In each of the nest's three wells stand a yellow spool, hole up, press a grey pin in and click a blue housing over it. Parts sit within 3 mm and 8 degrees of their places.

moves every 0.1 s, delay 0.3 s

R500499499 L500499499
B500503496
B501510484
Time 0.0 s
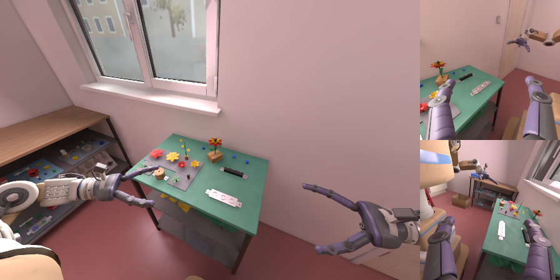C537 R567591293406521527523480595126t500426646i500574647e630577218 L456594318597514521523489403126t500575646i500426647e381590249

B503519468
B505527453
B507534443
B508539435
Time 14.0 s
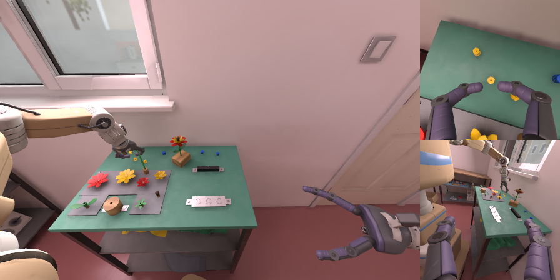C537 R566591291406522527523481595126t500426646i500574647e628580216 L402625382486590542595500532024t500521630i500481630e388538309

L499513504
L499509503
L500506501
hold
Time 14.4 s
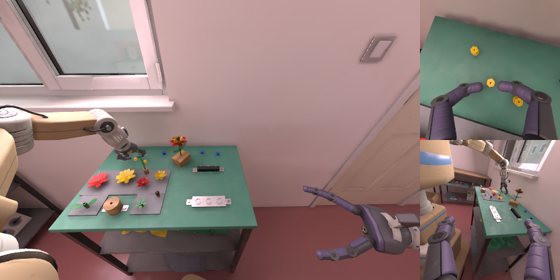C537 R566591291406522527523481595126t500426646i500574647e628580216 L402630383486590541595500532024t500521630i500481630e390540311

hold
L500498499
hold
hold
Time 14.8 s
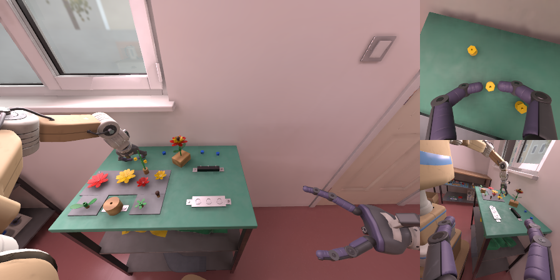C537 R566591291406522527523481595126t500426646i500574647e628580216 L402632384486590542595500532024t500521630i500481630e391542312

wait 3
Lt500494500i500505500
hold
hold
Lt500497500i500505500
Lt500498500i500505500
Lt500502500i500501500
Lt500501499i500501499
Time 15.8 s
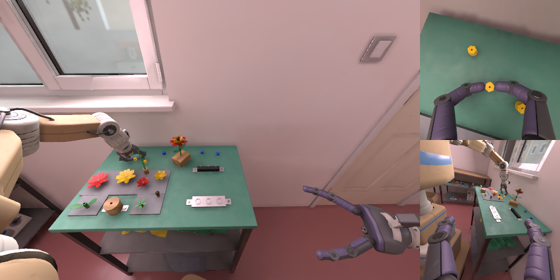C537 R566591291406522527523481595126t500426646i500574647e628580216 L402632384486590542595500532014t500515630i500485630e391542312

hold
Lt500497499i500502499
hold
hold
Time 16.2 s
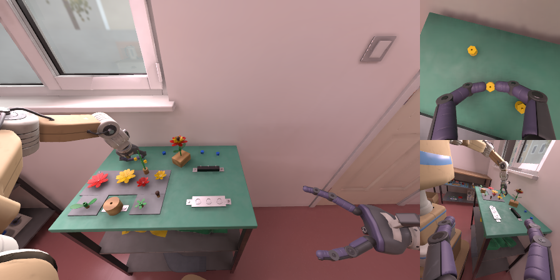C537 R566591291406522527523481595126t500426646i500574647e628580216 L402632384486590542595500532013t500516630i500486631e391542312

L500491498
L502481497i500503499
L509469495
L517460493500501500500
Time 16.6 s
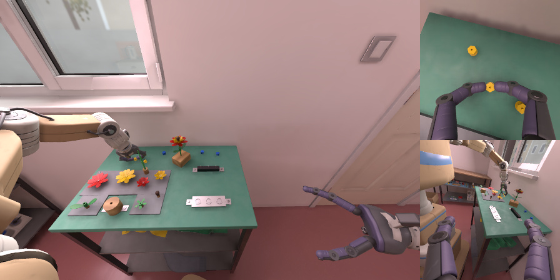C537 R566591291406522527523481595126t500426646i500574647e628580216 L402632384486590542595500532012t500515630i500487630e391542312

L527459491500505501500
L535463490500509501500
L540468489499511500500
L545470488499511500500
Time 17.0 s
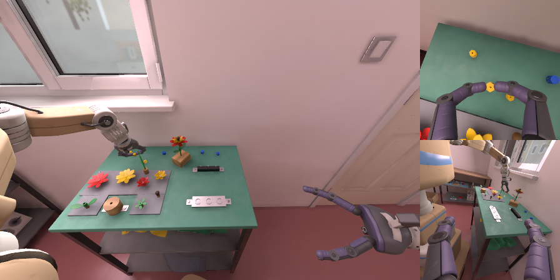C537 R566591291406522527523481595126t500426646i500574647e628580216 L406621383486590542595500532011t500515630i500487630e390537310

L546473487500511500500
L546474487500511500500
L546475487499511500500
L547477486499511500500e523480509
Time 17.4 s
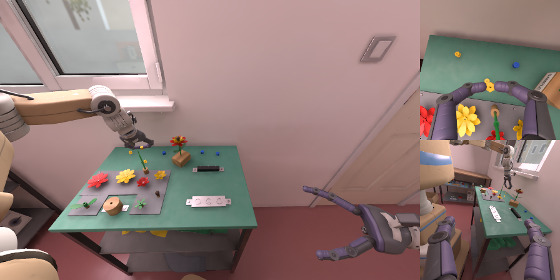C537 R566591291406522527523481595126t500426646i500574647e628580216 L422607379492590543598500517011t500515630i500487630e392531311

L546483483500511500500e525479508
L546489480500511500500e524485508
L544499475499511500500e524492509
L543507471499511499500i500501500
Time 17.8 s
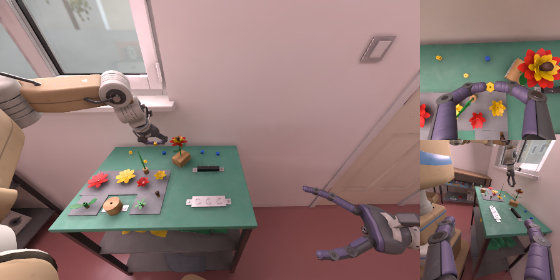C537 R566591291406522527523481595126t500426646i500574647e628580216 L443597373499590544600500501011t500515630i500487630e400524314

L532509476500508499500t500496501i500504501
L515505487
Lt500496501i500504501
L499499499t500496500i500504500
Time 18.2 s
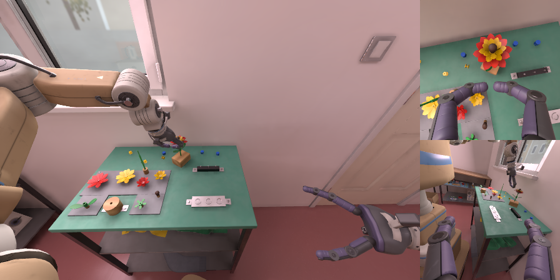C537 R566591291406522527523481595126t500426646i500574647e628580216 L462596363506590544599501485008t500513629i500489629e409520318

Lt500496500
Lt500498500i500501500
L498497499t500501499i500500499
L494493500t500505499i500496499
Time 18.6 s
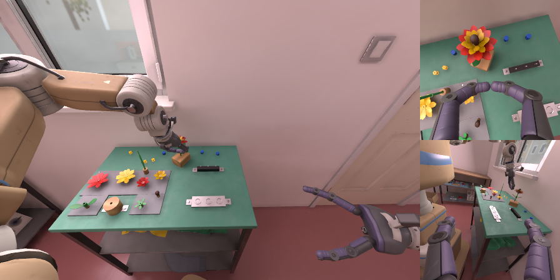C537 R566591291406521527523481595126t500426646i500574647e628580216 L466598360508590544598500482000t500509630i500493631e411520319

L487494503499501500500t500510500i500490500e491496495
L476502509497503501500t500511500i500487500
L466511515494505502500
L462518518493505502500
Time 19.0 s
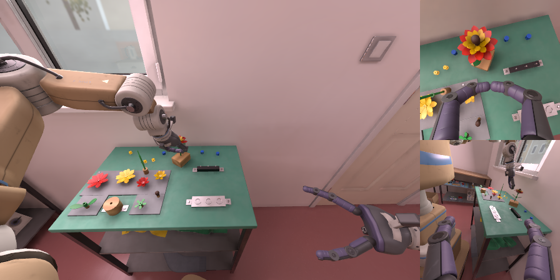C537 R566591291406521527523481595126t500426646i500574647e628580216 L465597360508590543598500482000t500509630i500493630e410520318

L460521520493505502500
L459523520493506502500
L461522519494506502500
L462521518494505502500
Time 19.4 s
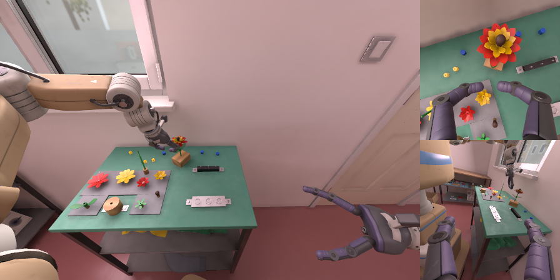C537 R566591291406522527523481595126t500426646i500574647e628580216 L453601366508593536597501476022t500520630i500481630e402523316

L465521517494505502500
L471520515495505502500
L477519512497503501500
L486517508
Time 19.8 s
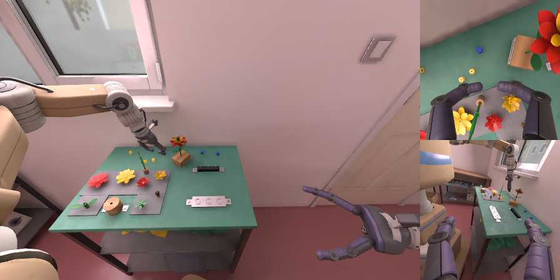C537 R566591291406522528524481595126t500426646i500574647e628580216 L436612375508596525595500468024t500520630i500480631e399529315

L492515504500500501500
L498510501
L500506500
hold
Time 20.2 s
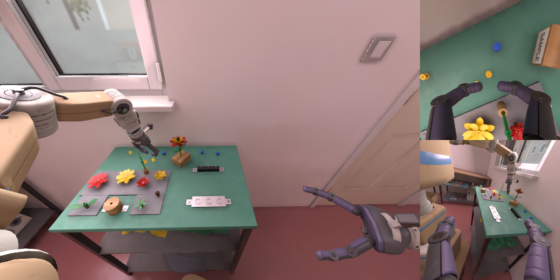C537 R566591291406522528523481595126t500426646i500574647e628580216 L426621380508598519593499464024t500520630i500480631e402533318

L500499499
hold
hold
hold
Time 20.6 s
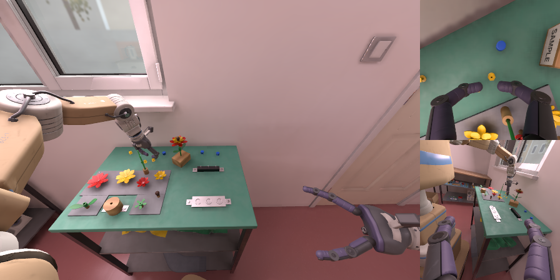C537 R566591291406522527523481595126t500426646i500574647e628580216 L425624381507598519593500463024t500520630i500480631e403535319

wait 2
L501505500
L503511501501500499500
L504514502
L502515501
L502511501
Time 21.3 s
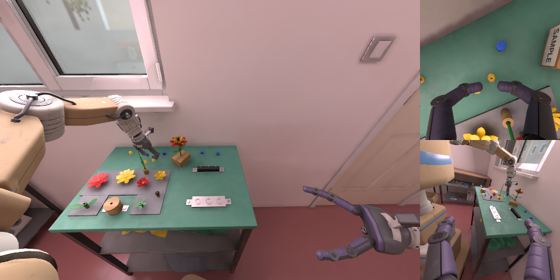C537 R566591291406522527523481595126t500426646i500574647e628580216 L425626381507598519593500464024t500520630i500480631e404536319

L501506500
L500502499
hold
hold
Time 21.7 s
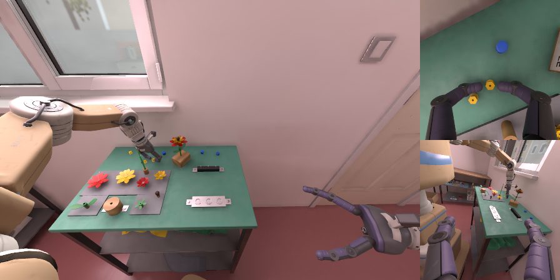C537 R566591291406522527523481595126t500426646i500574647e628580216 L427632382508598520593500463024t500520630i500480631e406540320

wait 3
Lt500494500i500505500
hold
Li500505500
Lt500497500i500505500
Lt500502499i500501499
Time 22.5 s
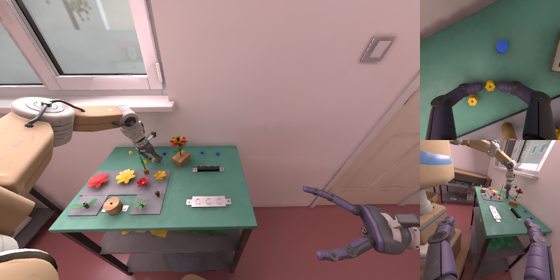C537 R566591291406522527523481595126t500426646i500574647e628580216 L427633382508598520593500463022t500519630i500481631e406540320

Lt500501499i500502499
Lt500499499i500503499
hold
hold
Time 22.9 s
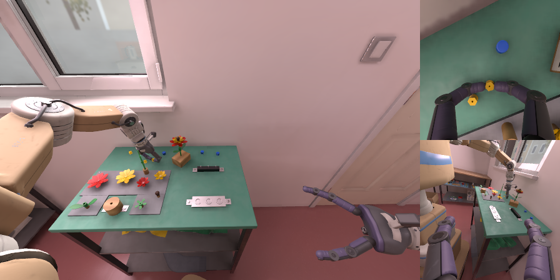C537 R566591291406522527523481595126t500426646i500574647e628580216 L427633382508598520593500464013t500515630i500485631e406540320

Li500502499
hold
L500494499
L500486498
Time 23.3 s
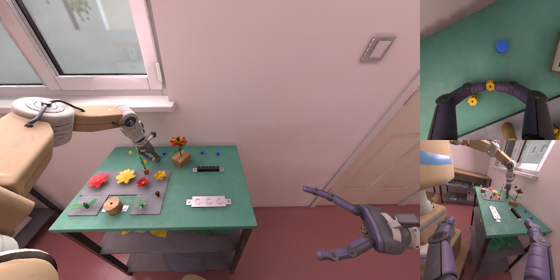C537 R566591291406522527523481595126t500426646i500574647e628580216 L427633382508598520593500464012t500515630i500486631e406540320

L506476493
L515466486
L526467478500502500500e498479496
L536478471499506500500
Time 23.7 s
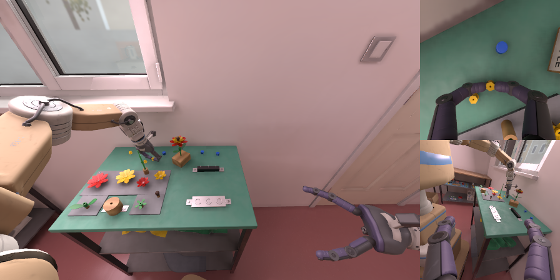C537 R566591291406522527523481595126t500426646i500574647e628580216 L426630382508598520593500464012t500515630i500486630e405539320

L541489467499508501500
L544495466499507500500
L544497466499506500500
L544498465500506500500
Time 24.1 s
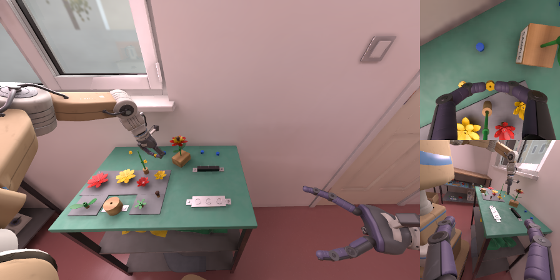C537 R566591291406522527523481595126t500426646i500574647e628580216 L437619374509598520592500460012t500515630i500486630e402531318

L544498465500506500500
L545498465499506499500
L544498465499506499500e530494509
L544497466499506500500
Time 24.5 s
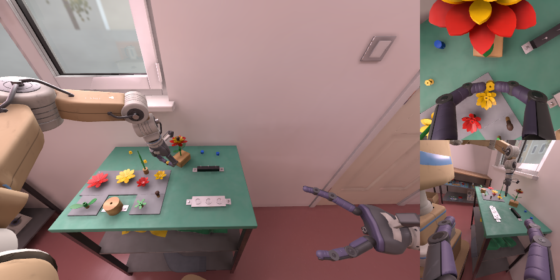C537 R566591291406522527523481595126t500426646i500574647e628580216 L456617360510598519587501451012t500515630i500486630e407529319

L544497466500506500500
L544498465500506499500
L543498465499506499500
L543498466499506500500
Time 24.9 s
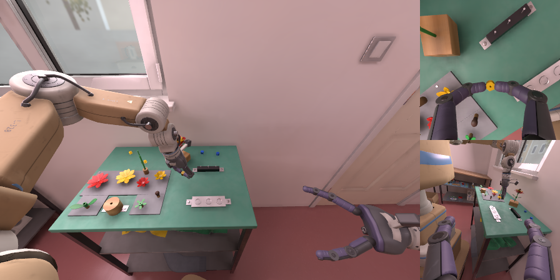C537 R566591291406522527523481595126t500426646i500574647e628580216 L475617345511598518583500444012t500515630i500486630e419527323

L540501469500506500500
L535505473500505499500
L527511479500504499500
L515517489e519511499
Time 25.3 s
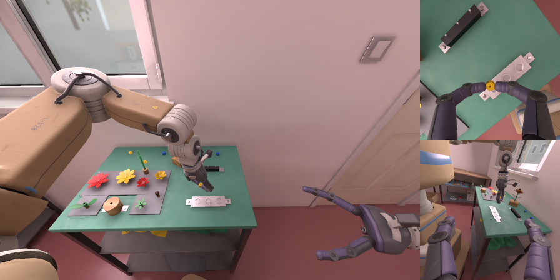C537 R566591291406522527523481595126t500426646i500574647e628580216 L494617331513598516577500437012t500515630i500486630e437526325

L505518496e510511500
L501513500
L499508500
hold
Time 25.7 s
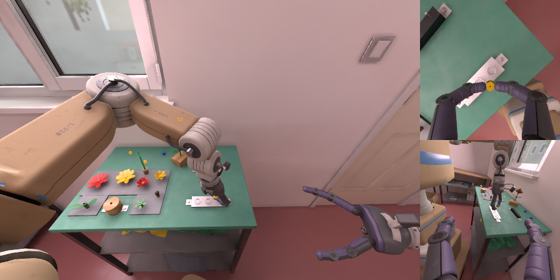C537 R566591291406521527523481595126t500426646i500574647e628580216 L506622322514598516574500432012t500515630i500486630e451529324

hold
L499498499
hold
hold
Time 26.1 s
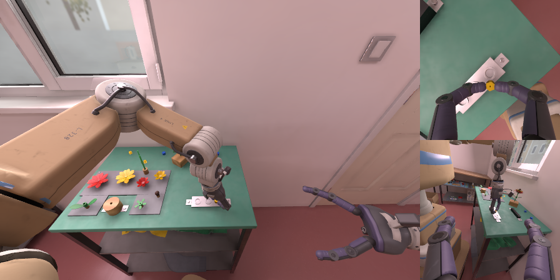C537 R566591291406521527523481595126t500426646i500574647e628580216 L507626322514598516574500432012t500515630i500486630e452532324

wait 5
L498499500
hold
hold
L498499499
hold
hold
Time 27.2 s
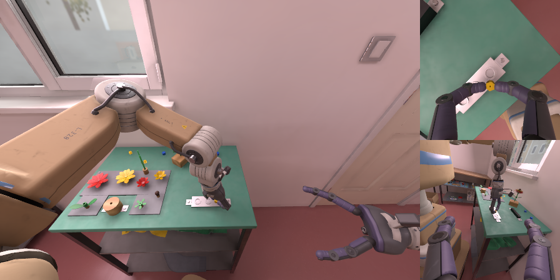C537 R566591291406521527523481595126t500426646i500574647e628580216 L507626322514598516574500432012t500515630i500486630e452532324

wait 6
L503502504
L507505507499500500500
L506507507
L504508505
L502507502
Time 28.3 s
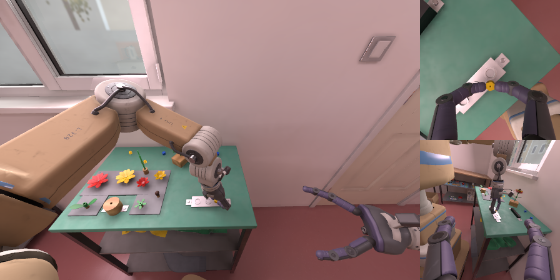C537 R566591291406521527523481595126t500426646i500574647e628580216 L507627323514598516574500433012t500515630i500486630e452532324

L500504500
hold
L498501500
hold
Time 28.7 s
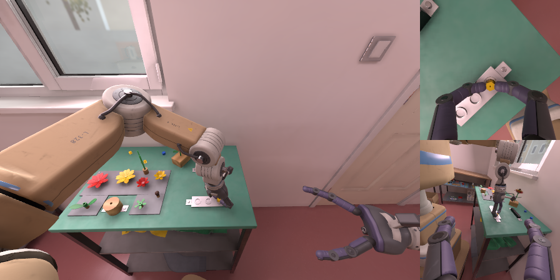C537 R566591291406521527523481595126t500426646i500574647e628580216 L510630325514598515574500432012t500515630i500486630e454535324

hold
L498500500t500499500i500501500
L498499500t500499500i500500501
Lt500502500i500498500
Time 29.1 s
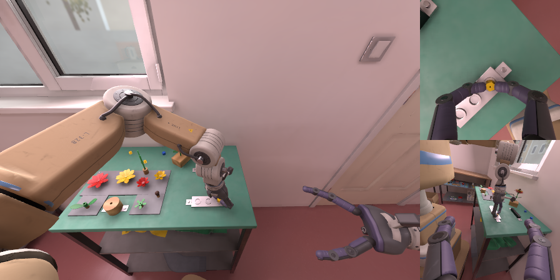C537 R566591291406521527523481595126t500426646i500574647e628580217 L510631325514598515574499432012t500515629i500487630e454536324

Lt500504500i500496500
hold
Li500497500
Lt500502500i500498500
hold
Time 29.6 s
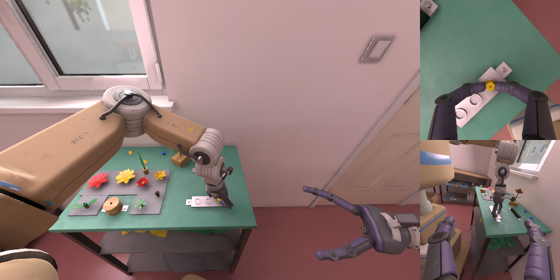C537 R566591291406521527523481595126t500426646i500574647e628580216 L510631325514598515574500432015t500517629i500485630e454535324

hold
Lt500501501
L499497499t500502501i500499500
L498491499t500500501
L496482501i500498500
L488472506500499500500i500499501
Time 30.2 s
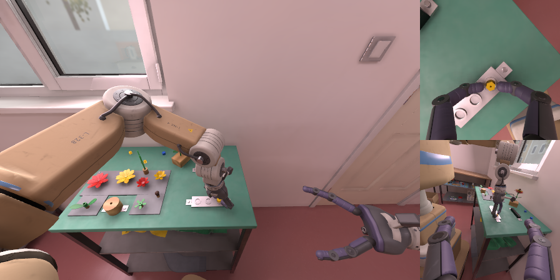C537 R566591291406521527523481595126t500426646i500574647e628580216 L510631325514598515574500432021t500520629i500482630e454536324

L480466512501497500500i500499501
L472469518502491499500t500501500
L468477522503485498500
L463482525504484498500
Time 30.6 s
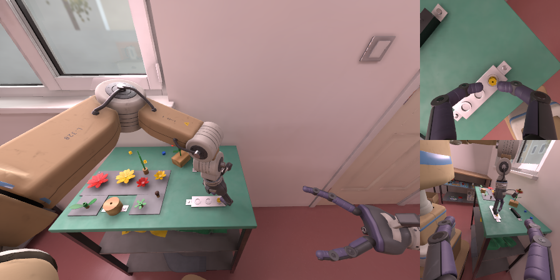C537 R566591291406521527523481595126t500426646i500574647e628580216 L507624326514598515574500433022t500520630i500481630e450531324

L458483529504485498500
L457484529503486498500
L456484529503486498500e462493493
L455485528503486499500
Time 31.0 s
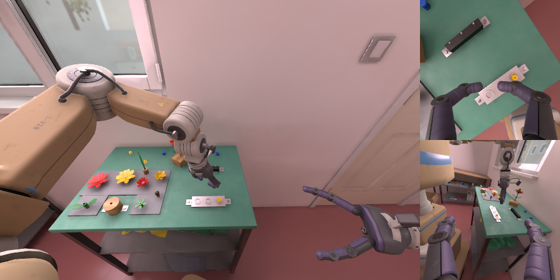C537 R566591291406521527523481595126t500426646i500574647e628580216 L494613336513597522585500447024t500521630i500480631e436524325

L456485527504485500500
L454485528504485500500
L456485527503486500500
L456485526503487500500
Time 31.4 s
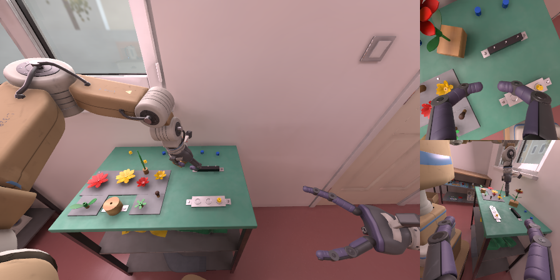C537 R566591291406521527523481595126t500426646i500574647e628580216 L476607349511595529594499466024t500521630i500480631e419522322

L454485527503486500500
L455488526503486500500
L453491527504486501500e485501492
L453498525504487501500e487503493
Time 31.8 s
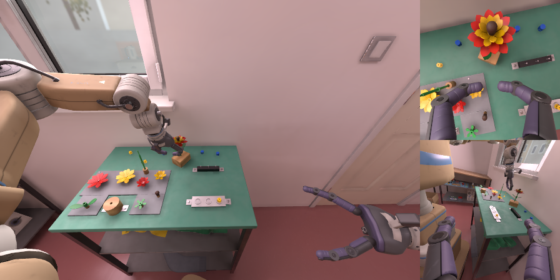C537 R566591291406521527523481595126t500426646i500574647e628580216 L456600361505594535599500487024t500521630i500480631e406522317

L453504524504488501500
L453512521503490501500
L454517519503491501500
L455521517504491501500
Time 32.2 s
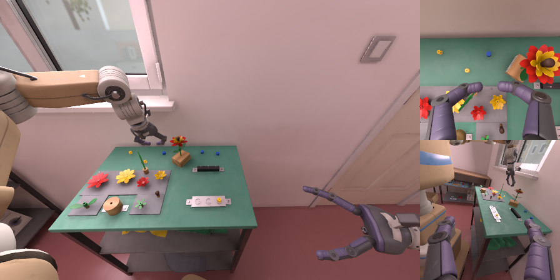C537 R566591291406521527523481595126t500426646i500574647e628580216 L436597373498592539600500507024t500521630i500480631e398523313

L455524517504491501500
L457524516504491501500
L458524515504491501500
L463522514504492501500
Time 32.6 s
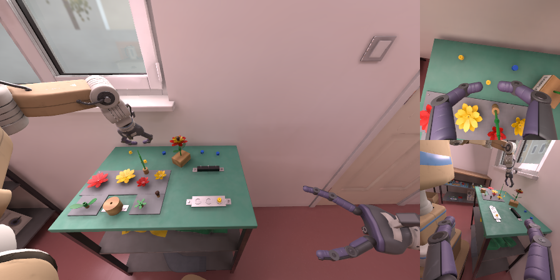C537 R566591291406522527523481595126t500426646i500574647e628580216 L416605382491591542598500522024t500521630i500480631e392529311

L470520512503493501500
L479519510
L487517508
L493513505
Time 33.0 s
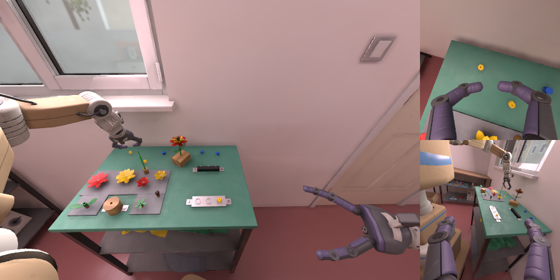C537 R566591291406522528523481595126t500426646i500574647e628580216 L398616389484588544594500534024t500521630i500480631e391535310

L498508502501500500500
L501503500
hold
hold
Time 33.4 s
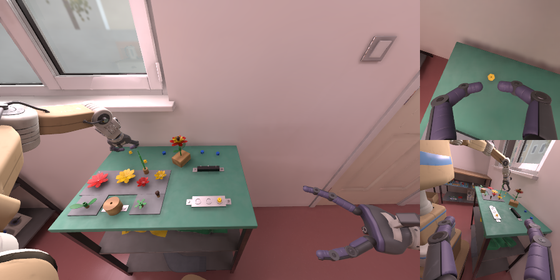C537 R566591291406522527523481595126t500426646i500574647e628580216 L390624393482588544593500537024t500521630i500480631e393539313

hold
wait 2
L502497498
hold
hold
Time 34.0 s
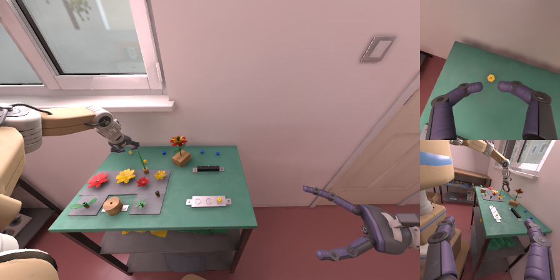C537 R566591291406522527523481595126t500426646i500574647e628580216 L390625393482588545593500538024t500521630i500480631e393540313

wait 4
L499504502
L498510506
L497513508
L497512506
